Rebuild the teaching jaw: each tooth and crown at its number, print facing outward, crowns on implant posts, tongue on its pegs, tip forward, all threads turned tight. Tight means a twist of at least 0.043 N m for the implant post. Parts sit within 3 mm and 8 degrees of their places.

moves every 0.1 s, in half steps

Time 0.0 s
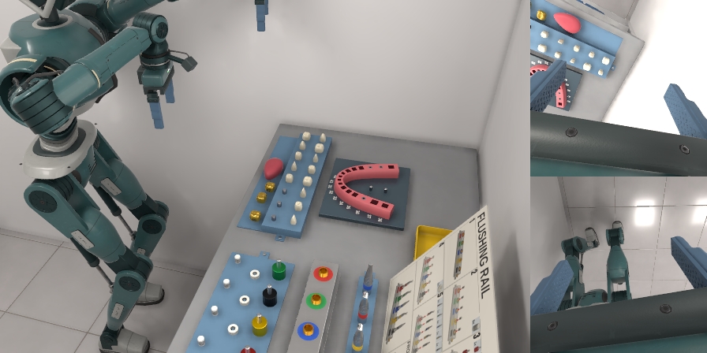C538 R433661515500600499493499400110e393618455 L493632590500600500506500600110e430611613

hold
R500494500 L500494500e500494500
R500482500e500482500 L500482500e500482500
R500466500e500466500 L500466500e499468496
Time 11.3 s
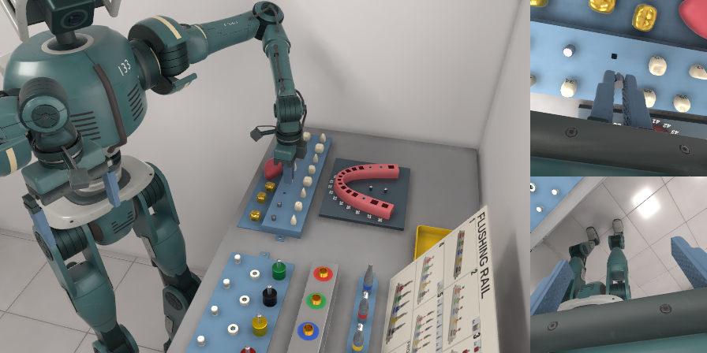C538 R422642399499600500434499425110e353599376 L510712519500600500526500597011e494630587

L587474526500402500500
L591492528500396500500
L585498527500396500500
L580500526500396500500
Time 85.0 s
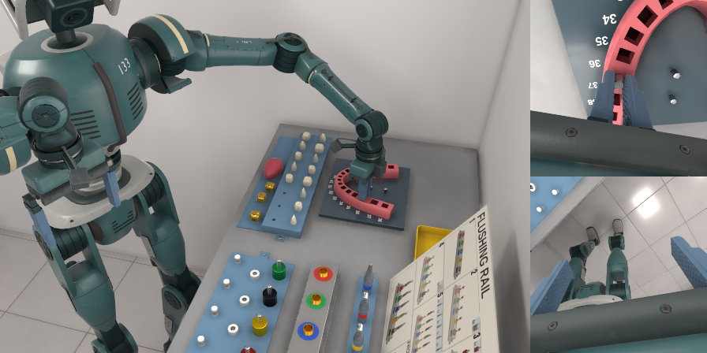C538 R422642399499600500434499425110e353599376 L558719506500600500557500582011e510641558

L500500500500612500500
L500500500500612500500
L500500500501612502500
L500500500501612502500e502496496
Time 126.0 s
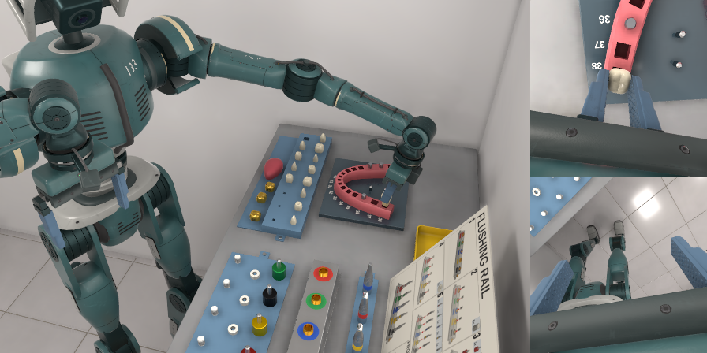C538 R426642398499600500434499425110e357599375 L571713498480597512551500586022e517644525

L500512500
L500512500
L500512500
L500512500
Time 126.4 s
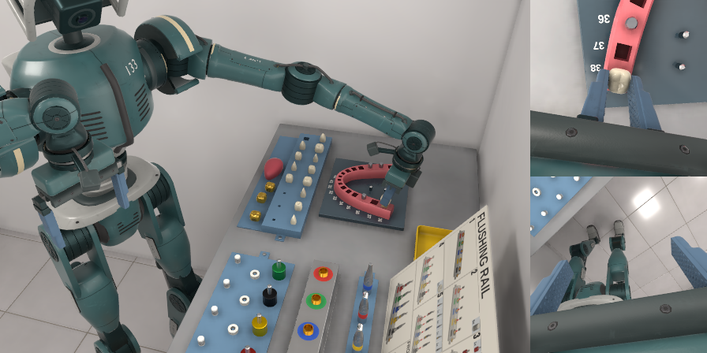C538 R426642398499600500434499425110e357599375 L571716498480597512551500586022e517645524

L500512500
L500512500
L500512500
L500512500
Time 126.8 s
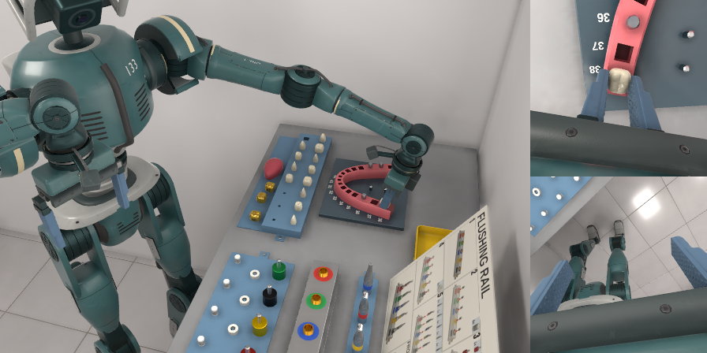C538 R426642398499600500434499425110e357599375 L571718498480597512551500586022e516646522

L500508500
hold
hold
L500502500
hold
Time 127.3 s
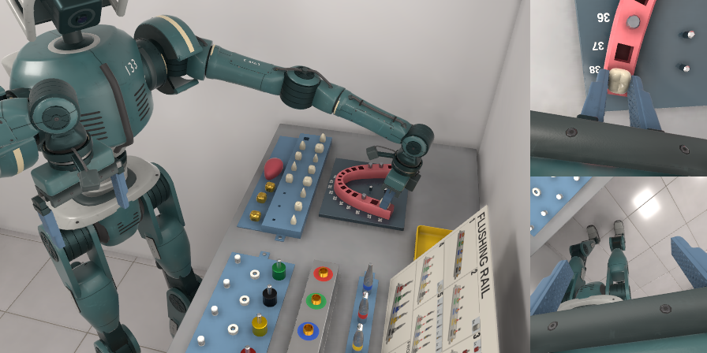C538 R426642398499600500434499425110e357599375 L571718498480597512551500586022e516646522

hold
hold
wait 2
L500502500500500500510
L500502500502500499508
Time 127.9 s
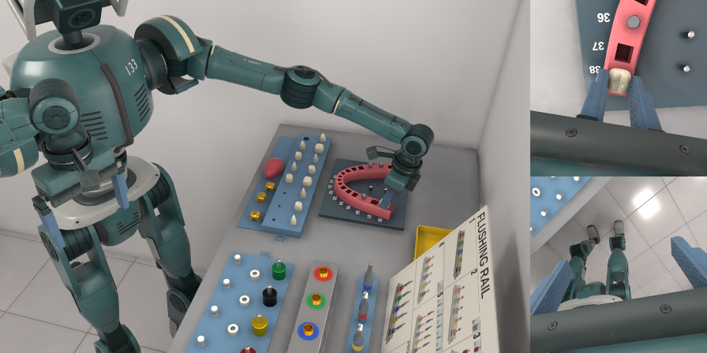C538 R426642398499600500434499425110e357599375 L571718498480597512551500586027e516646522

hold
hold
hold
hold
L502482499
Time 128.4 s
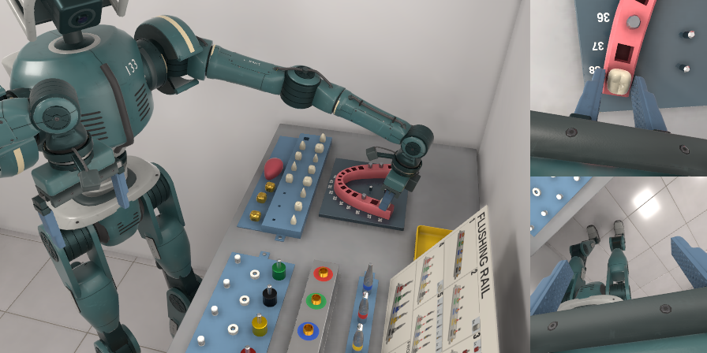C538 R426642398499600500434499425110e357599375 L571719498480597513551499586030e516646522

L499464503498502501500
L492456520497510499500
L482458538498516497500
L471468558498524497504
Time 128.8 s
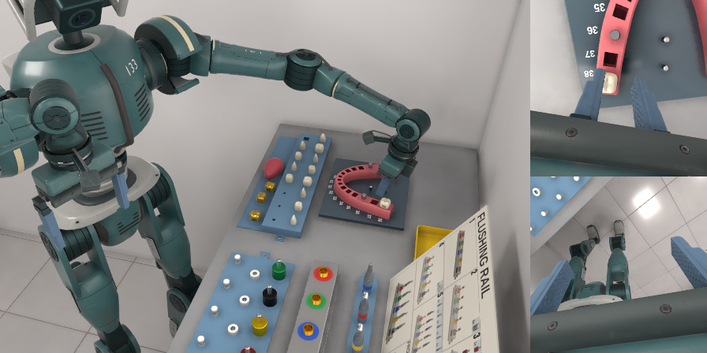C538 R426642398499600500434499425110e357599375 L568710503483598513558499582030e518642536

L457484577495534496500
L450496591494544494506
L444500600492554496500
L442500604492562496500
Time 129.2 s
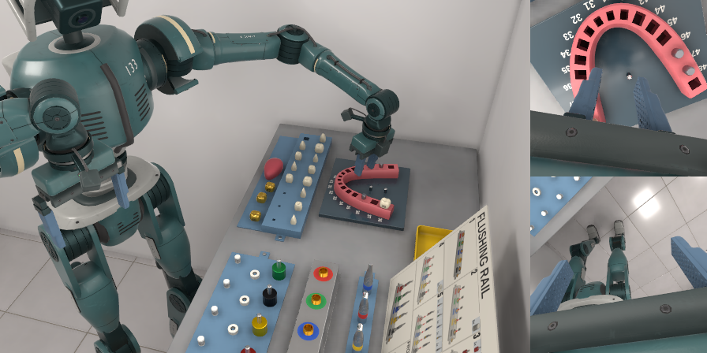C538 R426642398499600500434499425110e357599375 L559709521490599513579499562037e512638564

L442500604489566495500
L442500604488568496500
L441500607489566498500
L440500605490562499500
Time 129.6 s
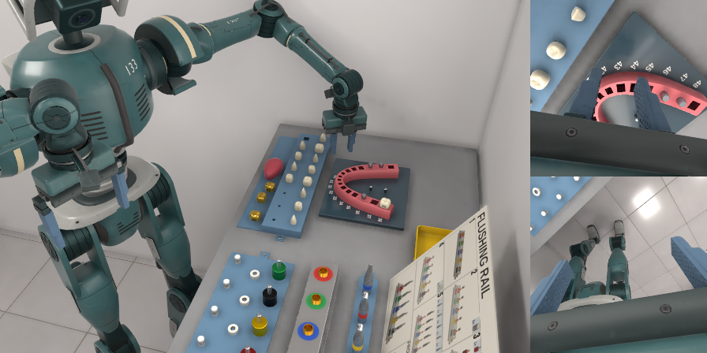C538 R426642398499600500434499425110e357599375 L545709546500600507599499511037e496629588

L441504602491556501500e417460570
L447512593494550502500
L458528571494538502500
L469538552497526502500
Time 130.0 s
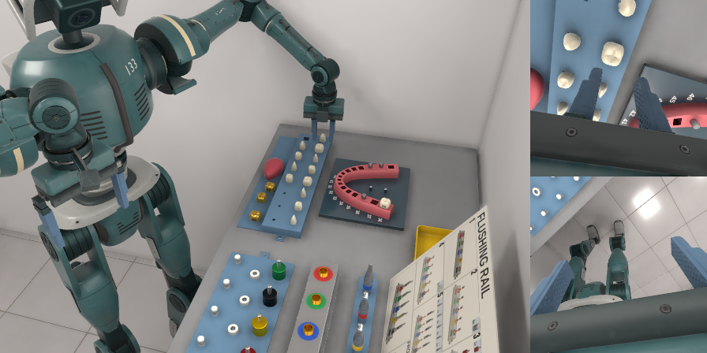C538 R426642398499600500434499425110e357599375 L534713563501600501598499479037e480622600

L486538529498516501500
L495528511498510501500
L498516501
hold
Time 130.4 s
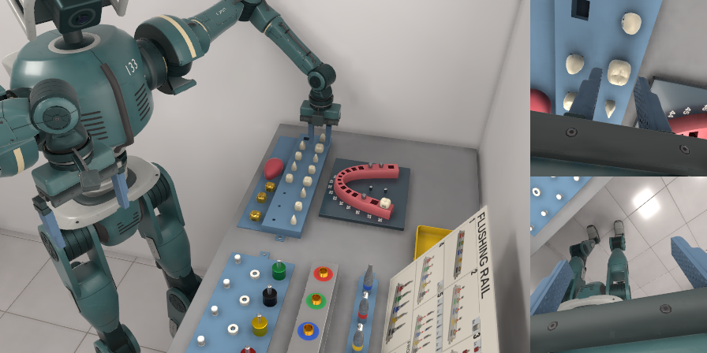C538 R426642398499600500434499425110e357599375 L533718566500600500596500473037e480621600

hold
L501504502
L501510502
L501516502
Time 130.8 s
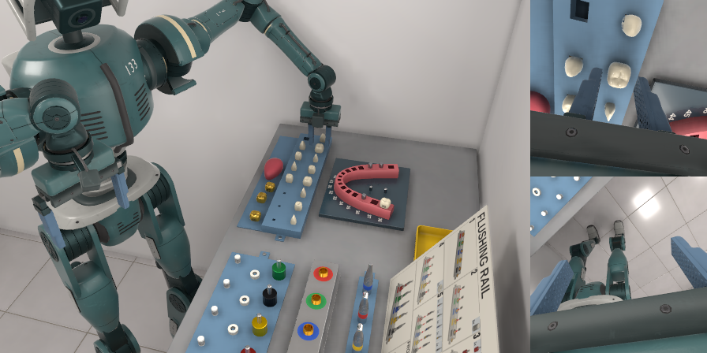C538 R426642398499600500434499425110e357599375 L533720566500600500596500473037e480622599

L500520500
L499518498
L500516500
L501512502
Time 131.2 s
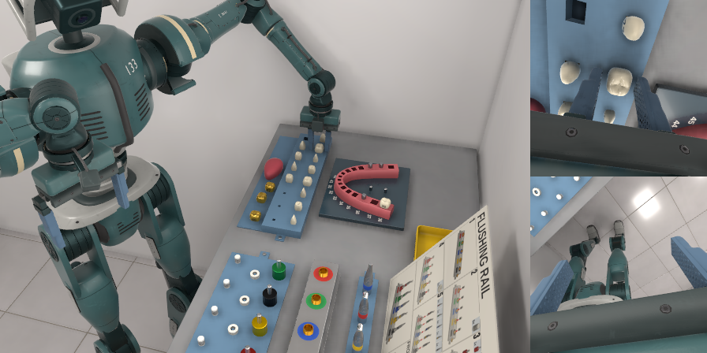C538 R426642398499600500434499425110e357599375 L533723566500600500596500473037e482622598

L500508500
hold
hold
L500500500500500500463
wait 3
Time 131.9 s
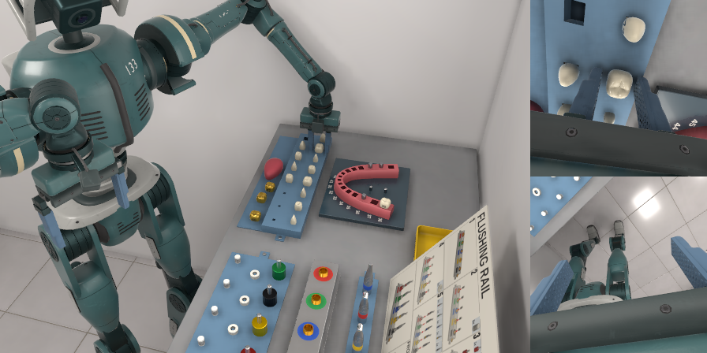C538 R426642398499600500434499425110e357599375 L533724566500600500596500473037e483623598

hold
hold
hold
hold
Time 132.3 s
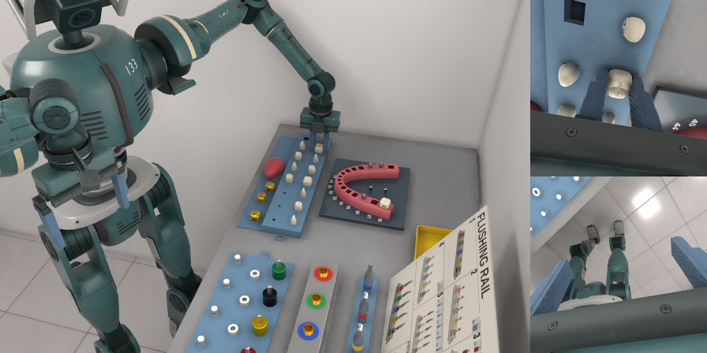C538 R426642398499600500434499425110e357599375 L533724566500600500596500473024e483623598

hold
hold
L500482500
L501464497
L505442489500492500500
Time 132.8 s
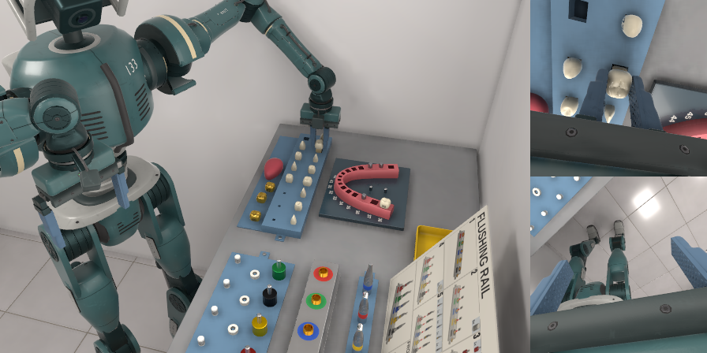C538 R426642398499600500434499425110e357599375 L533719566500600500596500474024e481622599

L514430474500482500500
L529442442500466500500
L540466413500454500500
L549488397500444500500
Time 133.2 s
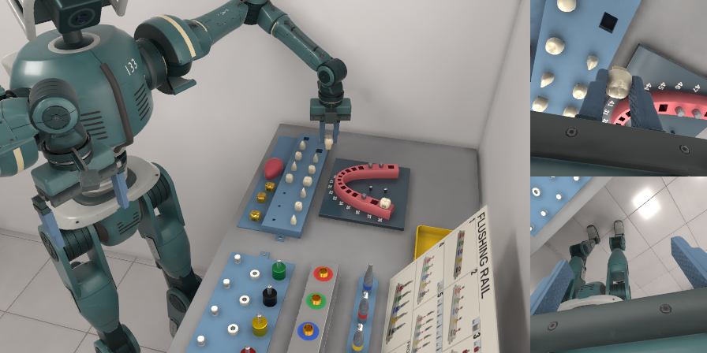C538 R426642398499600500434499425110e357599375 L538709555500600500600500496024e484623597

L553498395498436501500
L552500393497432499500
L552500393499430498500
L552500393500432500500
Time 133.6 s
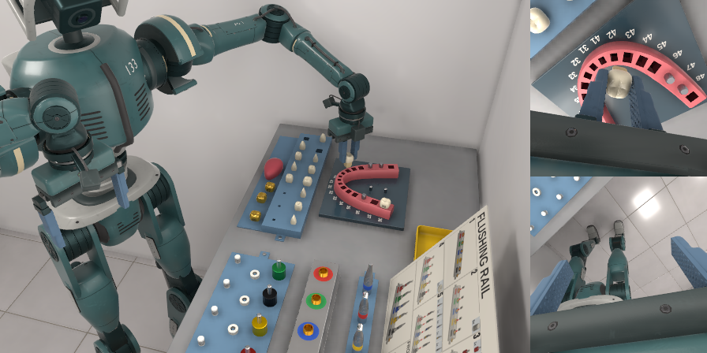C538 R426642398499600500434499425110e357599375 L551708529500600500587500549024e500631584

L550502395500434500500e562528413
L548500398499440498500
L546500407499448498500
L537506422500460500500
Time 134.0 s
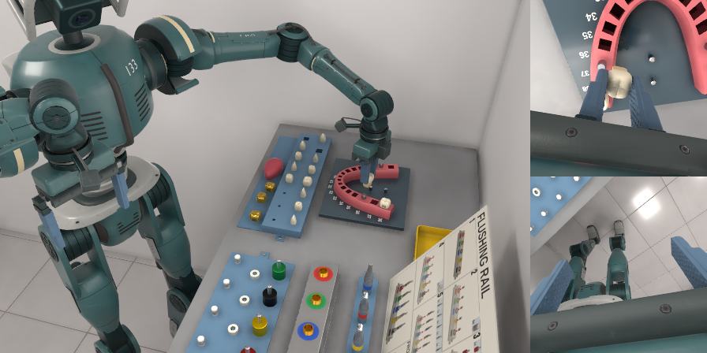C538 R426642398499600500434499425110e357599375 L560708511500600500563500577024e511637565

L531512438500472500500
L519518463499484498500
L506522484499492498500
L502516496
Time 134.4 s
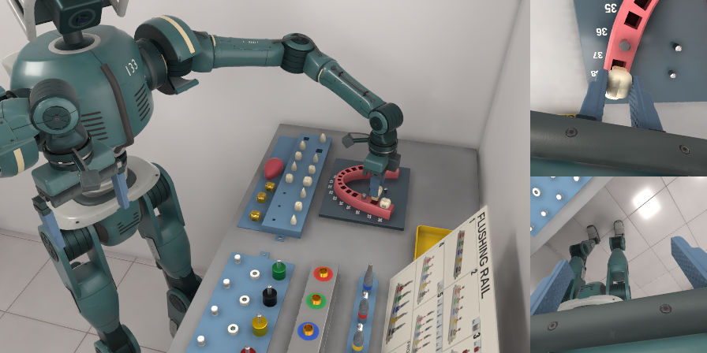C538 R426642398499600500434499425110e357599375 L564712501500600500551500586024e515640555

hold
hold
hold
L498502501
L498506501
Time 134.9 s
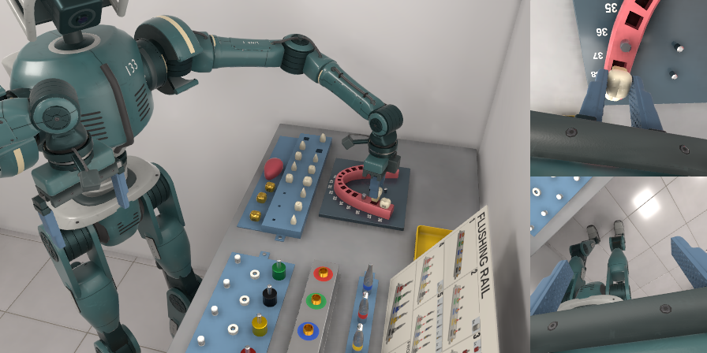C538 R426642398499600500434499425110e357599375 L564713501500600500551500586024e515640555

L498510501
L500512500
L500512500
L500512500
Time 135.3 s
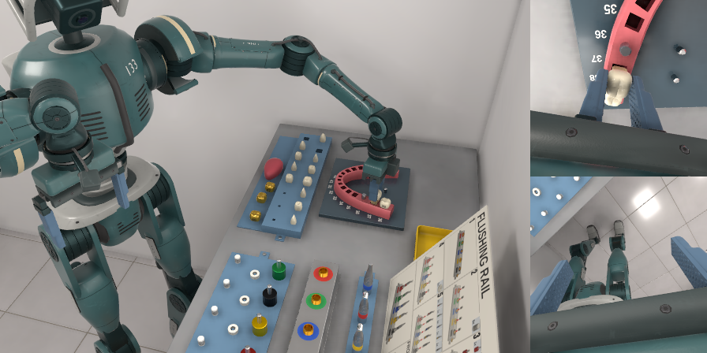C538 R426642398499600500434499425110e357599375 L564715502500600500551500586024e515641555

L500512500
L500512500
L500510500
L500510500
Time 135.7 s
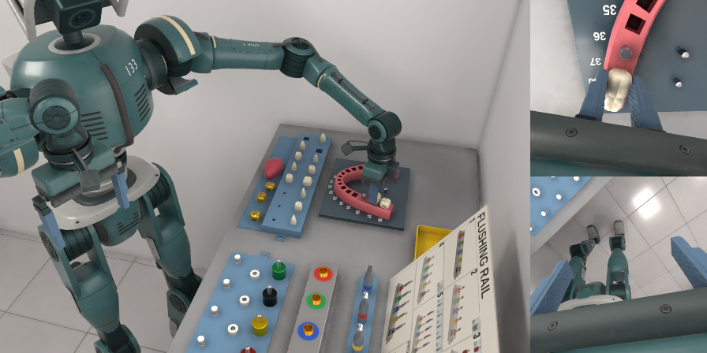C538 R426642398499600500434499425110e357599375 L564718502500600500551500586024e515642554

L500512500
L500512500
L500510500
hold
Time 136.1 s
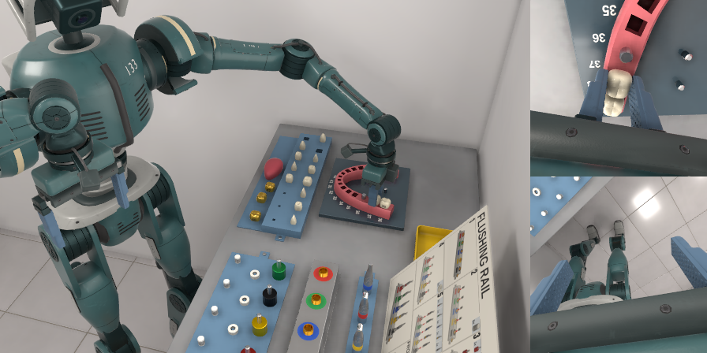C538 R426642398499600500434499425110e357599375 L564720502500600500551500586024e515643554

hold
L500504500500500500510
L500504500500500500508
hold
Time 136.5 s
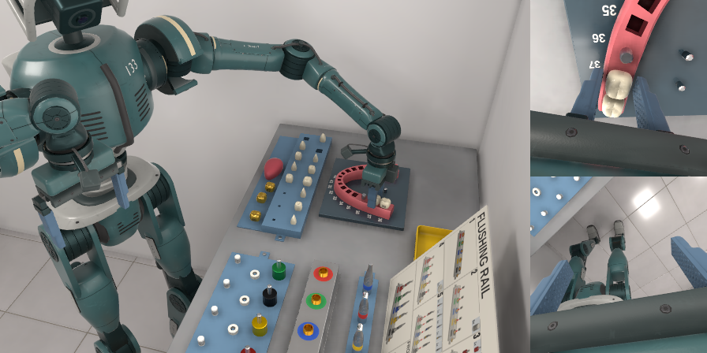C538 R426642398499600500434499425110e357599375 L564720502500600500551500586034e515643553

hold
hold
hold
hold
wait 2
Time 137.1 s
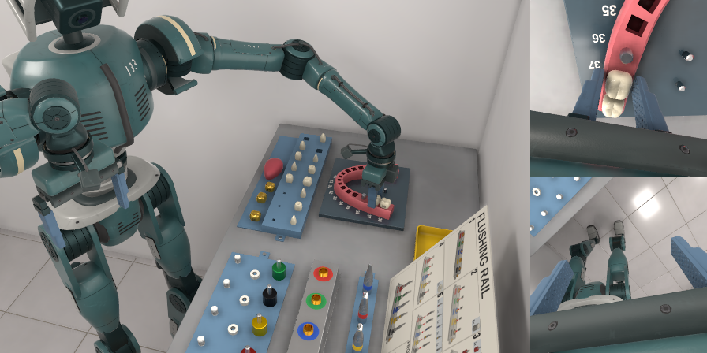C538 R426642398499600500434499425110e357599375 L564720502500600500551500586032e515643553

L500484500
L497466502500502500500
L482448509500510500500
L462444518500522500500
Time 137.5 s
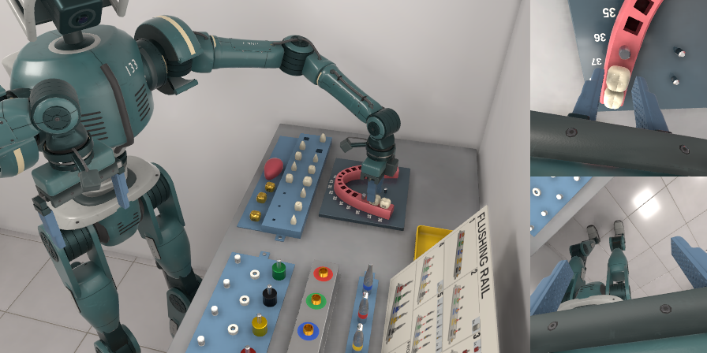C538 R426642398499600500434499425110e357599375 L563714502500600500554500584032e514641557

L432462536500540500500e477468570
L407486548500556500500
L394500554501570502500
L394502557501578502500
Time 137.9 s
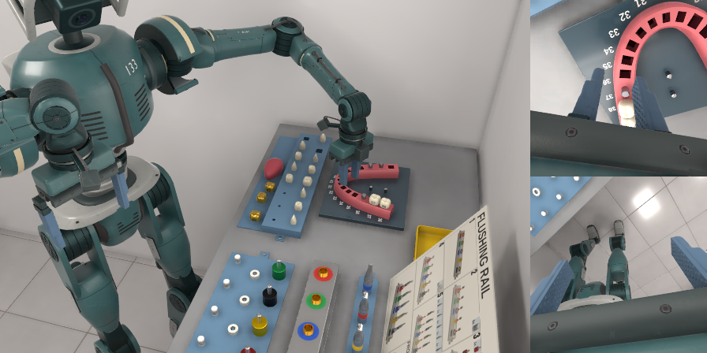C538 R426642398499600500434499425110e357599375 L545709512501600500582499558032e507635574

L394502557501580502500
L392502555501580502500
L396504553501574502500
L403512550500564500500
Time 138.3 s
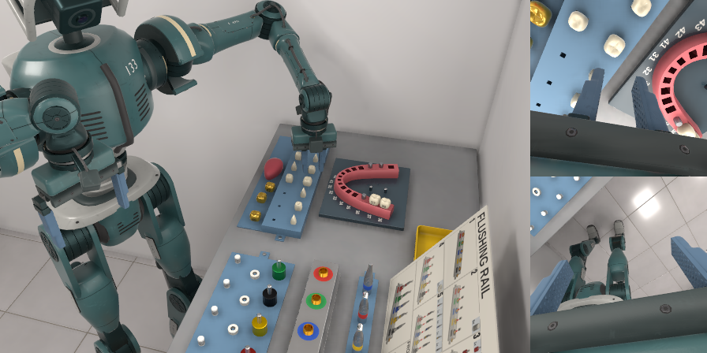C538 R426642398499600500434499425110e357599375 L525709522501600500599499510032e495629589

L423526539501550502500
L445536529501536502500
L469536516501522502500
L487530506500512500500
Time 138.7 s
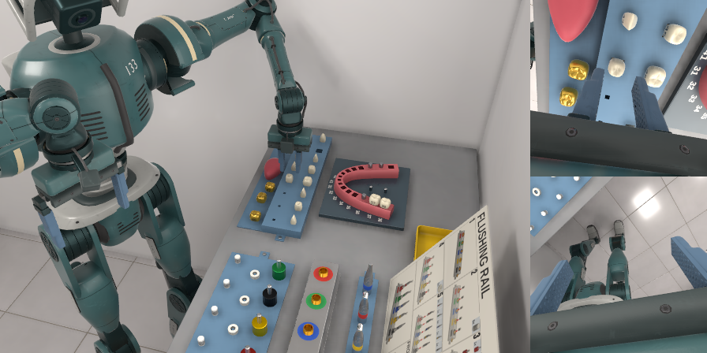C538 R426642398499600500434499425110e357599375 L509716530500600500597500475032e490626593

L497518502
hold
hold
hold
L503504501
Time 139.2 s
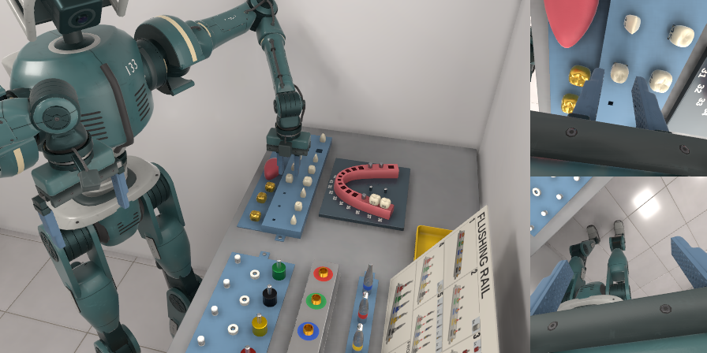C538 R426642398499600500434499425110e357599375 L509718530500600500596500473032e490626593

L503510501
L501518502
L500520500
L500518500
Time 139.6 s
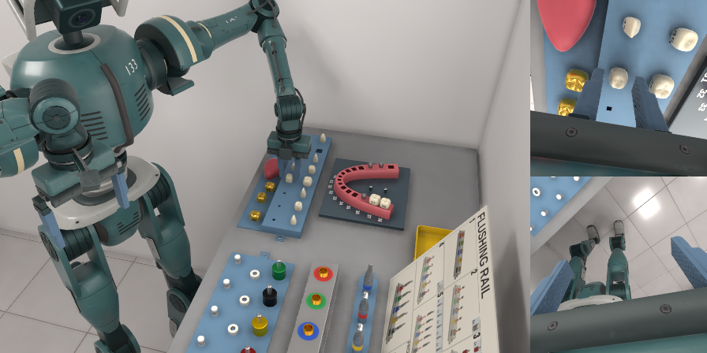C538 R426642398499600500434499425110e357599375 L509721530500600500596500473032e492627592

L500516500
L500512500
L500508500
hold
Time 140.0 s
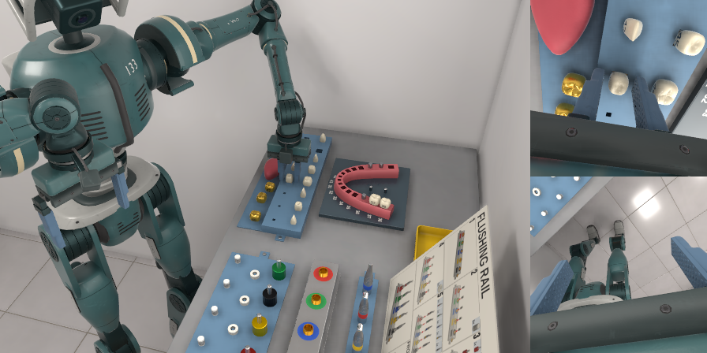C538 R426642398499600500434499425110e357599375 L509724530500600500596500473032e493628591

hold
L500498500500502500467
hold
L500500500
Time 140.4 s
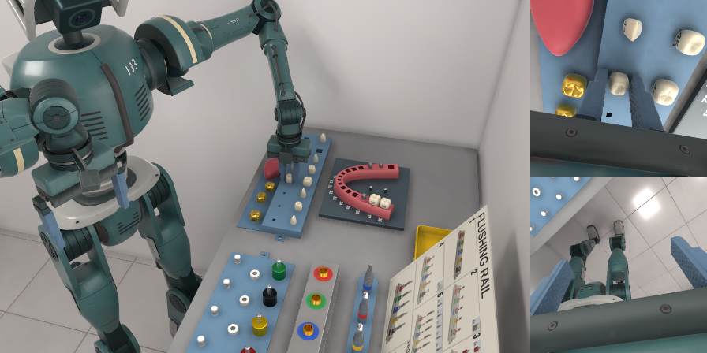C538 R426642398499600500434499425110e357599375 L509724530500600500596500472021e493628591

hold
hold
hold
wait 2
L500484500
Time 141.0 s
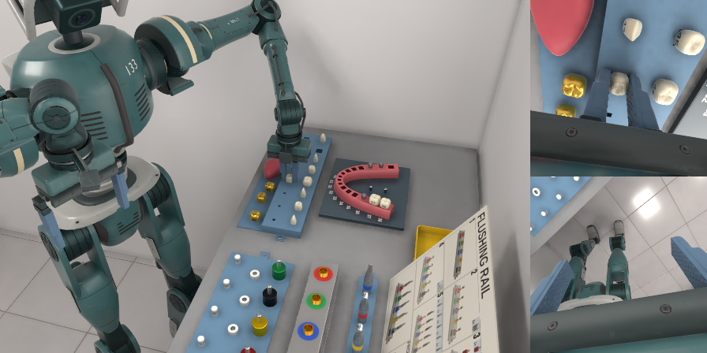C538 R426642398499600500434499425110e357599375 L509723530500600500596500472019e493628591

L502464499500496500500
L513440494500486500500
L529428486500472500500
L562444471498452501500
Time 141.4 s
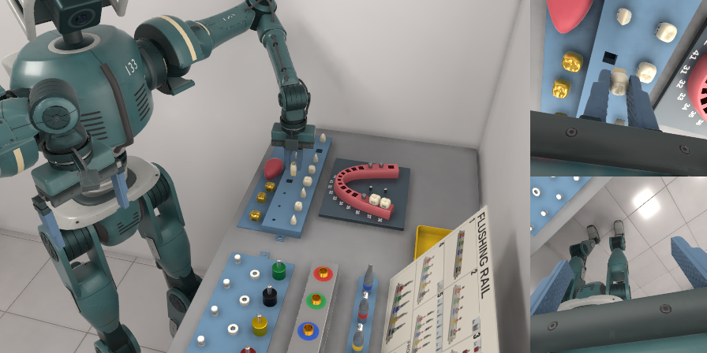C538 R426642398499600500434499425110e357599375 L514711528501600500599499487019e490626593

L589470457498432501500
L602488451500422500500
L602496451500420500500
L599500451500422500500e555522435
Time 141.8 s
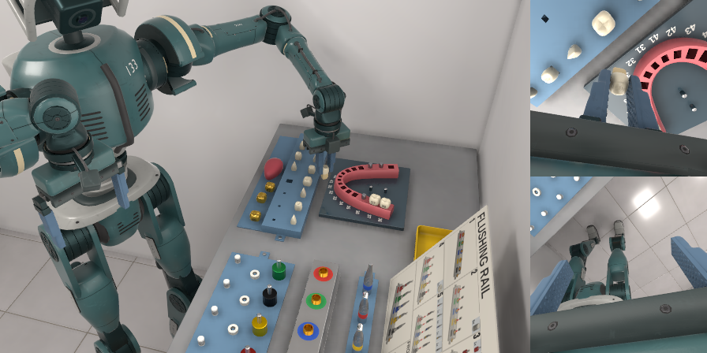C538 R426642398499600500434499425110e357599375 L533708519499600500593500536019e500632583

L596502453499428498500
L584504461501444497500
L565514471500460500500
L540520481499476498500
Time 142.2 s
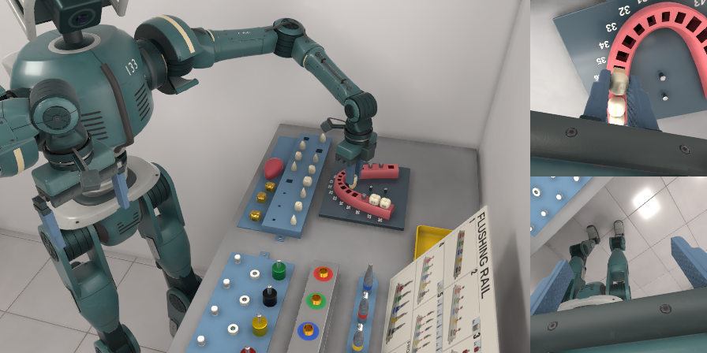C538 R426642398499600500434499425110e357599375 L552710510499600500568501574019e509636570

L516524492499488498500
L504516499
hold
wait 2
L500502500
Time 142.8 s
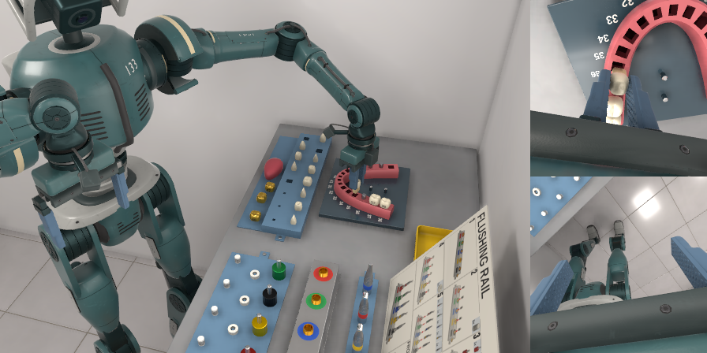C538 R426642398499600500434499425110e357599375 L553712510500600500565500576019e510637568

L497506499
L497510499
L497512499
L500512500
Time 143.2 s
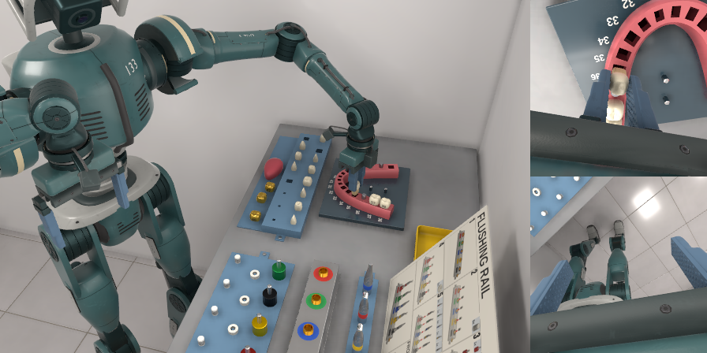C538 R426642398499600500434499425110e357599375 L552714509500600500566500576019e510638568

L500512500
L500512500
L500510500
L500510500
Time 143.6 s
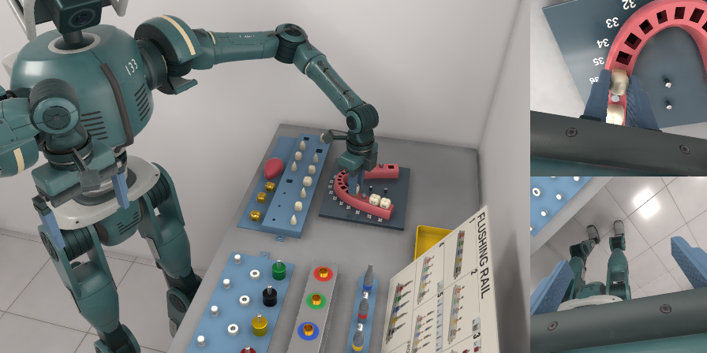C538 R426642398499600500434499425110e357599375 L552717509500600500566500576019e510638567

L500512500
L500512500
L500512500
L500510500
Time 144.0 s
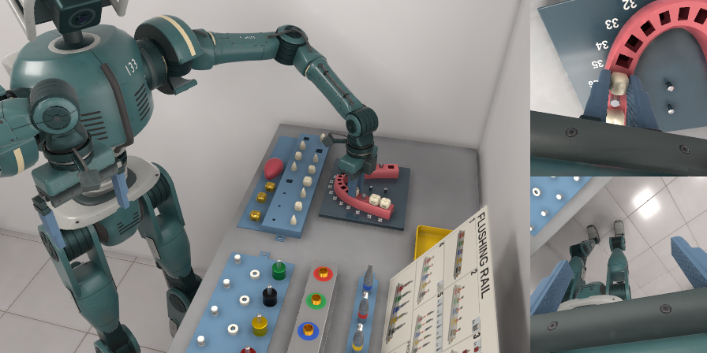C538 R426642398499600500434499425110e357599375 L552719509500600500566500576019e510639567

hold
hold
hold
L500500500
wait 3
L500500500500500500510
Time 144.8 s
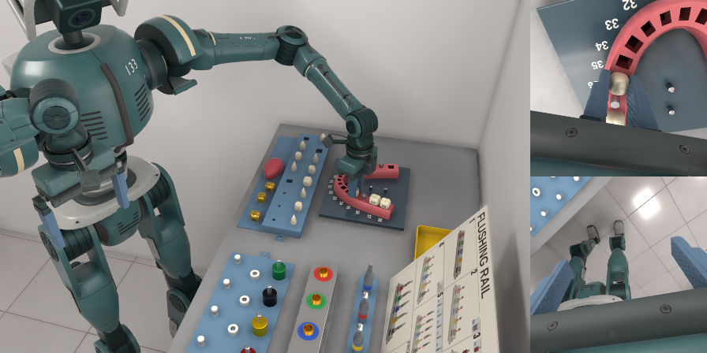C538 R426642398499600500434499425110e357599375 L552720509500600500566500575019e510639566

L500500500500500500508
hold
hold
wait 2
L500486500
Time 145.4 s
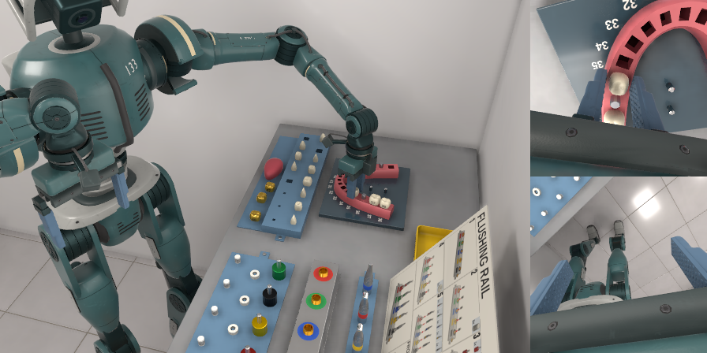C538 R426642398499600500434499425110e357599375 L552720509500600500566500575027e510639566

L497470499500502500500
L485452496500512500500
L467446491500526500503
L438462486502546499500
